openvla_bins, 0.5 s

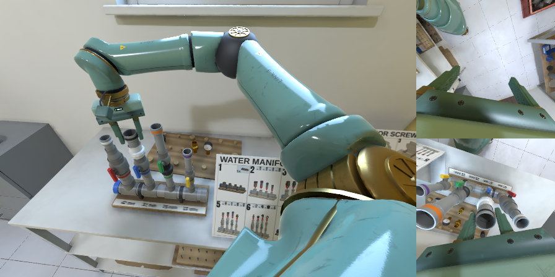R -228 -4 485, 1 77 64, -92 26 -30, 41. L -522 334 -224, 0 77 64, -70 46 -55, 110. Base. Head -46 40. Camera 641, 0 -77 -64

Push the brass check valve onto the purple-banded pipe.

128 123 124 128 128 128 125 128 128 128 128 128 128 255 128 128 128 128 128
